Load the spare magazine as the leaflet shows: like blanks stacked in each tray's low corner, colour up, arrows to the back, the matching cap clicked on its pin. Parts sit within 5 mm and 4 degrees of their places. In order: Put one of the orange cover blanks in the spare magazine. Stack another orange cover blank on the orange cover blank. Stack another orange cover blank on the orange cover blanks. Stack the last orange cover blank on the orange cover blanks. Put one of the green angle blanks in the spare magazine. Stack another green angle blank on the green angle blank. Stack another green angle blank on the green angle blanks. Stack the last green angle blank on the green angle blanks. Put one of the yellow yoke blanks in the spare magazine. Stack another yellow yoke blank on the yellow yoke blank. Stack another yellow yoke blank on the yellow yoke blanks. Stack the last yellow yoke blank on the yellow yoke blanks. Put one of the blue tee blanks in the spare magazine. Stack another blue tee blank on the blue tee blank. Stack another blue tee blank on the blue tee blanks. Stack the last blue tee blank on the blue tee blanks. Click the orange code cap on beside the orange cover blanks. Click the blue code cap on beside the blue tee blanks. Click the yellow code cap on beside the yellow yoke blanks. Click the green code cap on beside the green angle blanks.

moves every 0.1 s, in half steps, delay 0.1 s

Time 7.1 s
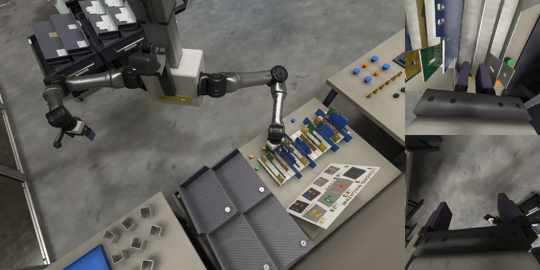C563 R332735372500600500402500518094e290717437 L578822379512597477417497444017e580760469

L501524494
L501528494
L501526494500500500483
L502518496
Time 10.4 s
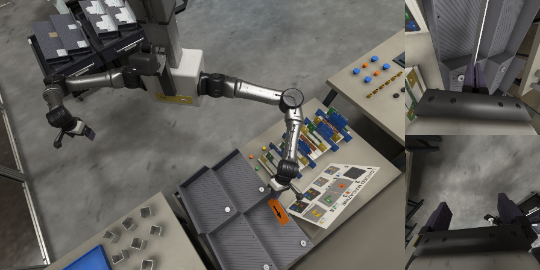C563 R332735372500600500402500518094e290717437 L559785303476584451415458469001e583732405

L455592448491504507500
L457596462492504505500
L466582475494502503500
L476562482496502502500
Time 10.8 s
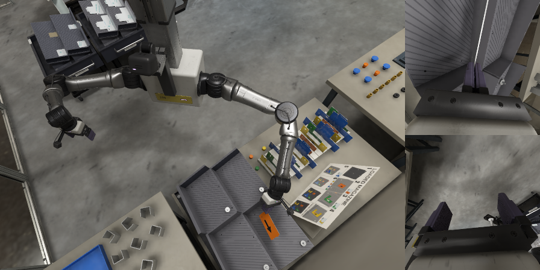C563 R332735372500600500402500518094e290717437 L548804289469579447416452476001e574736387

L489534491
L498512496498500500500
L502500500
hold
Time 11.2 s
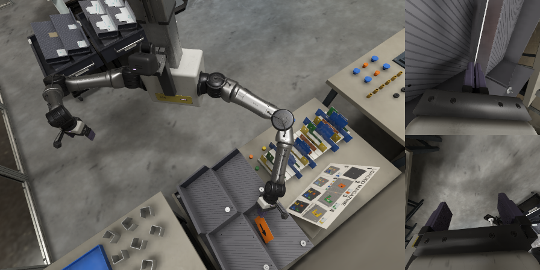C563 R332735372500600500402500518094e290717437 L546810287469578446416450477001e572738385

hold
hold
L498516500498500500500
L498532502
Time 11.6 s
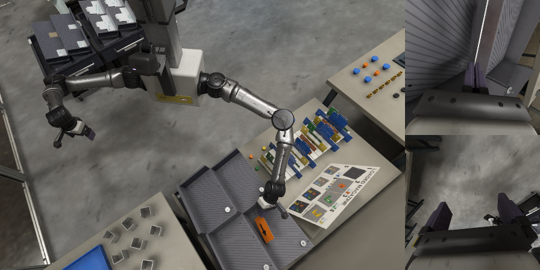C563 R332735372500600500402500518094e290717437 L546811288469578446416450477001e572738385

L496542502
L496538502500500500540
L498524500500500500540
L500508498498500500540
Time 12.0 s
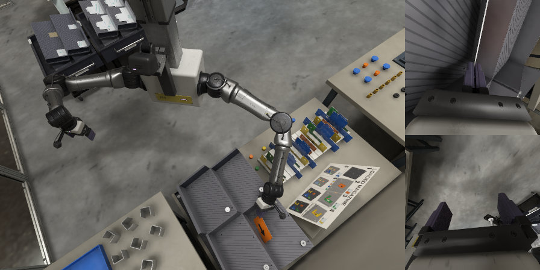C563 R331735372500600500402500518094e290717437 L545819288468578446416450477001e571742383

L500500498498500500540
L500500500500500500540
L500500502500500500537
hold
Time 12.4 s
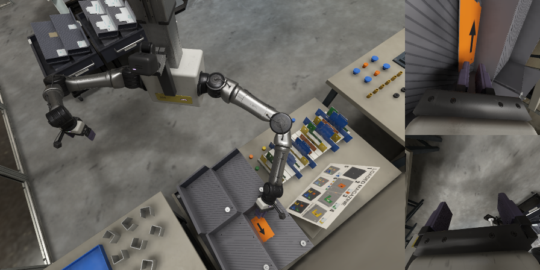C563 R332735372500600500402500518094e290717437 L545819288468578445416450477020e571742383

hold
hold
hold
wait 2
L498496482504500504500
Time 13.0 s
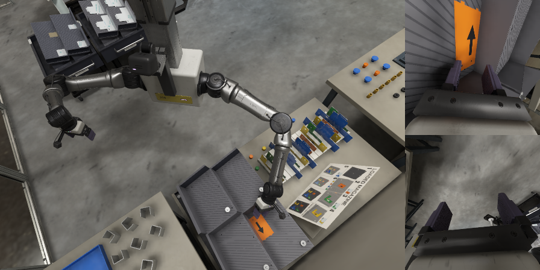C563 R332735372500600500402500518094e290717437 L546819288468577445416450478044e571742383

L497492462510502505500
L497496440517502509500
L500506430519500510500
L505518439517500509500
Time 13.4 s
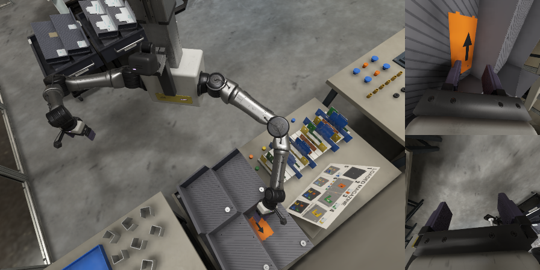C563 R332735372500600500402500518094e290717437 L545818281465580451418449475044e566745377

L507524461511500507500
R500500502 L503522490
L493516515502500500500
L485512531
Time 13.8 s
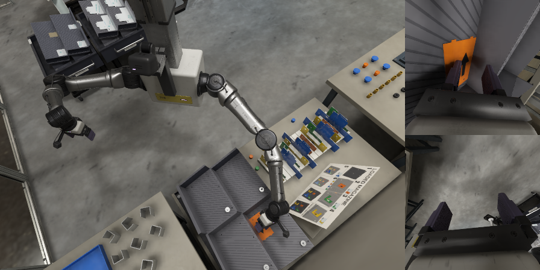C563 R331735372500600500402500518094e290717437 L546822273460581458421446471044e554752368

L479512538e534476523
L479512538
L479512534500500500473
L484494525
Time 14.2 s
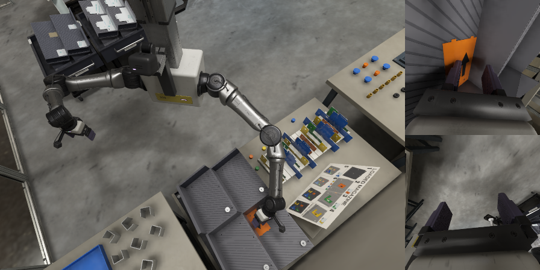C563 R332735372500600500402500518094e290717437 L542824279461582458420447471044e559749371

L489466515
L505428508502498500500
L519404508502498496500
L534396525503498494500
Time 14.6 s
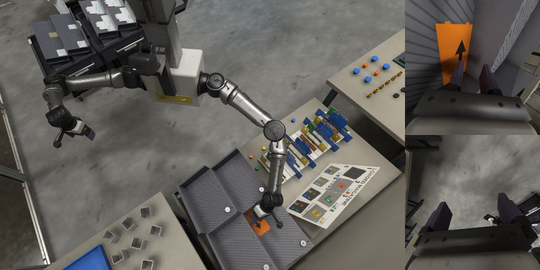C563 R331735373500600500402500518094e290717437 L541815283462582458420448469025e566741377

Re500500500 L542404545503498494500e547444556
L550430568505496492500
L556456586505496492500
L559480597507494489500
